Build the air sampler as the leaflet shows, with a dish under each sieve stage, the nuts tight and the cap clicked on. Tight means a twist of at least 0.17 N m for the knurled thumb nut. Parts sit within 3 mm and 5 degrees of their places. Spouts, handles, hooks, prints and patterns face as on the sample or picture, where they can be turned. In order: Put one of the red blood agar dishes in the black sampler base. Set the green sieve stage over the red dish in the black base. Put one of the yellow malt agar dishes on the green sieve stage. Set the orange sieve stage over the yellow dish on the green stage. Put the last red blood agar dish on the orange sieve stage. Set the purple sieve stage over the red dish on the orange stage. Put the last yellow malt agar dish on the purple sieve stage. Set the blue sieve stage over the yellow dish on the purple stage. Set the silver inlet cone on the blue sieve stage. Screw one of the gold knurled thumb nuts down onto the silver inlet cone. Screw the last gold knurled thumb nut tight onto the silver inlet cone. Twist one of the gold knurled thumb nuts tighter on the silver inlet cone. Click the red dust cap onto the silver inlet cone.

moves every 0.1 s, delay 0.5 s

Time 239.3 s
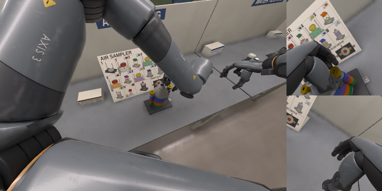C555 R607587333500600500483500599065t517506623i527588625m506588625r487541567e622525220 L538604338500600500545500411035t517479624i526428625m506428625r487459565e475503305

hold
Lt500497500i500504500m500502500
Lt500495500i499507500m500505500
Lt500495500
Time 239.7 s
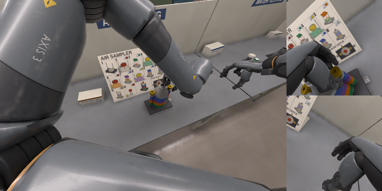C555 R607587333500600500483500599065t517506623i527588625m506588625r487541567e622525220 L538604338500600500545500411034t517479624i526428625m506428625r487459567e475503305

Lt500495500i499507500m500505500
Lt500496500i499507499m500505500
Lt500496500i500502499m500505500
L500500500t500500499i500503499m500501500
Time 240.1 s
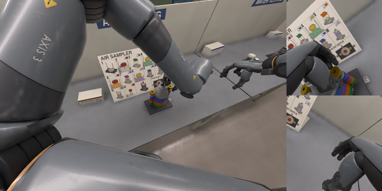C555 R607587333500600500483500599065t517506623i527588625m506588625r487541567e622525220 L538604338500600500545500411033t517478624i526429625m506429625r487459567e475503305

Lt501487496i499509497m500505497r500500499
Lt503473490i499516495m500512494r500500497
Lt503472490i499516495
L500499499500501500500m500512495r500500497
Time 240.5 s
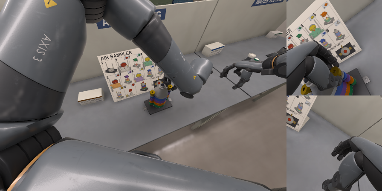C555 R607587333500600500483500599065t517506623i527588625m506588625r487541567e622525220 L538604338500600500545500411021t517473624i525436625m506434625r487459567e475503305

L499499499500509500500t503470488i499517494m500514494r500500497
L499500500500519500500t504467486i498520493m500516493
L499500500500524500500t504464483i498521491m500517492r500500497
L499499500500525500500r500500497
L499499500500525500500e482493501
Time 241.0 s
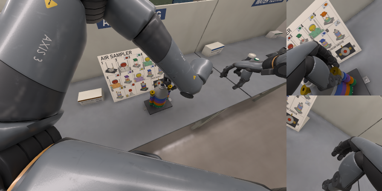C555 R607587333500600500483500599065t517506623i527588625m506588625r487541567e622525220 L538604338500600500545500411017t517470623i525438625m506437624r487459564e475503305

L499500501500525500500i498520492r500499497
L499499501500525500500
L499499501500524500500
L499499501500516500500r500499499
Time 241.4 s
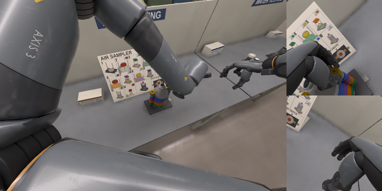C555 R607587333500600500483500599065t517506623i527588625m506588625r487541567e622525220 L538604338500600500523500403016t517470623i525438625m506437624r487459561e470501306

Le496498500
hold
hold
hold
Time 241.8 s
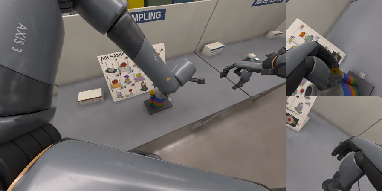C555 R607587333500600500483500599065t517506623i527588625m506588625r487541567e622525221 L538604338500600500486500401016t517470623i525438625m506437624r487459558e462499308

L499499502500499499500t502477492i499512496m500510496
L499499502500498500500t500496499i500502499m500502499
L499499502500497500500t500501500i500499500m500499500
L500500501500494500500t500501500i500498500m500498500
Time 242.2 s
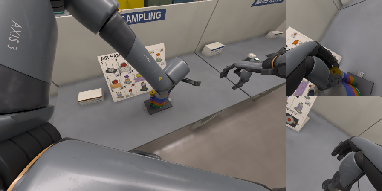C555 R607587333500600500483500599065t517506623i527588625m506588625r487541567e622525220 L538604338500600500472500404016t517470623i525438625m506437624r486458557e459499308

L500500501500479500500t500501500i500498500m500498500
L500500501500462500500t500501499i500497500m500497500e531503493
L500500500500454500500t500505499i501492500m500493500r500501503
L501500498500456500500t500506500r500502506
